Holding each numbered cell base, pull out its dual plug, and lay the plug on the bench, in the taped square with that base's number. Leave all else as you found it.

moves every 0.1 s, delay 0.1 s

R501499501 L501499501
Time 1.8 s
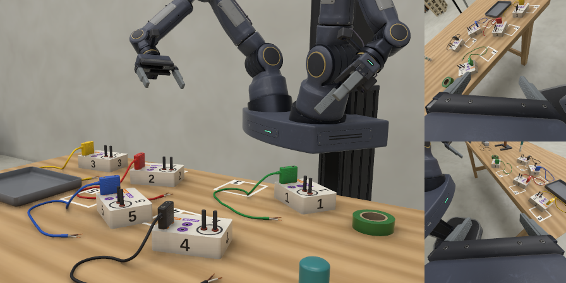C511 R468522575540558429416492447110e499439644 L567528489429563469491536593110e586421534

R500500498500501500500 L497500501
R497501494501503500474 L489502502501501500494
R493504487503505500500 L476503503502503501500
R489506480505508500461 L463505504503505501488
R487508475506511500500 L455507505504506501500
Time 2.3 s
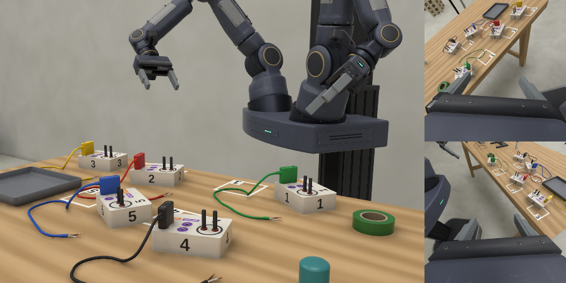C511 R465524571536560429413494451077e498439642 L560529490427563472494534594110e587421535

R486509474506512500462 L452507505504507501482
R485509473506512500500 L450507506504507501500
R485509473506512499500 L450507506504506501500
R485509474506512499500 L450507505505506501500
R485508474506512500500 L449506506505507501500
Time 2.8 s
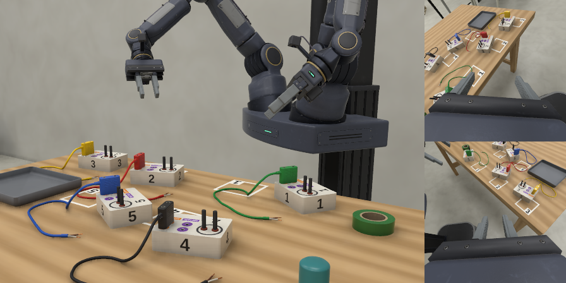C511 R458528558523567430405500469032e497441632 L535533492425564485504527596092e594423527

R485508474506511500500 L449506506504507501500
R485509474506511500500 L450507506504506502500
R485509473506512500500 L449507506504506502500e491527448
R485508474506512500500 L449507506504507501500
R485508475506512500500 L449506506504507501500
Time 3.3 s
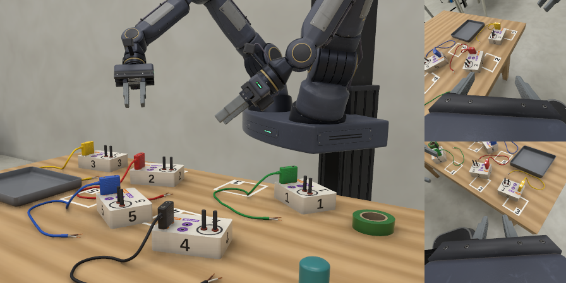C511 R449534543509575435401503490032e496444618 L507537495422563500516519597092e594433501

R485509475506512500500 L449506506505507501500
R485509474506512500500 L449506506505506501500
R485508475506512500500 L450507506504506501500
R485508475506512500500 L449507507504507501500
R485509475506512500500 L449506504504506501500
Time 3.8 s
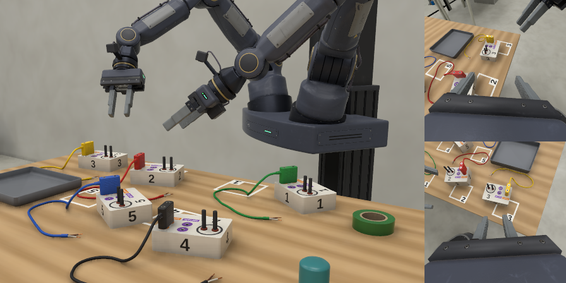C511 R440539528495583444401504515032e499451601 L477542499423561517529510595092e582452480

R485509474506512500500 L450505501504506502500
R485508476505512500500 L450506505504507502500
R485508477505512500500 L451507506504506501500
R485508476506511500500 L450506506504506501500
R488507479505510500500 L458505505504505501500
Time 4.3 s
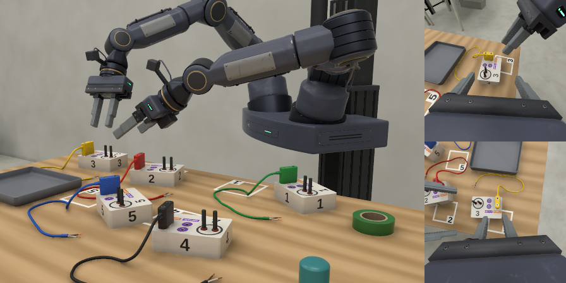C511 R432544514485589456407502536032e501465584 L450545501425558531540503591092e570492463

R492505485504508500500 L470505504503504501500
R496501493 L484502503501502501500
R499500498 L494500502
hold
hold
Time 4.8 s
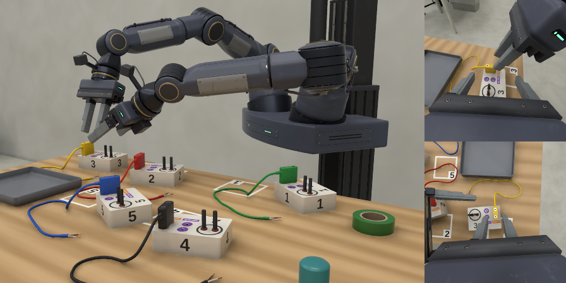C511 R428546507481591462410500545032e500478578 L438547502426556537545500589092e558505465

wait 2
R501499502 L501498501
R502498503 L501497501
hold
R501498502500501500500
L500499502
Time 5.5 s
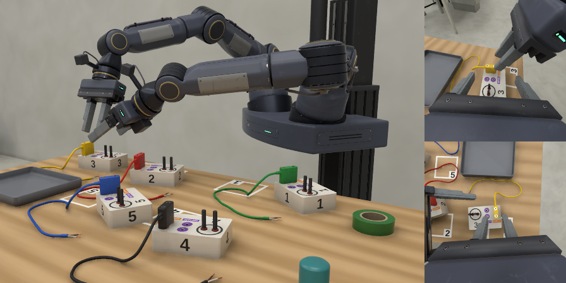C511 R429546508481591462410500544032e500477578 L438547502426556537545500589092e558505465

hold
R501500502 L500500502
R500502501 L499503502
R499504499 L496508503
R499509497 L492515505
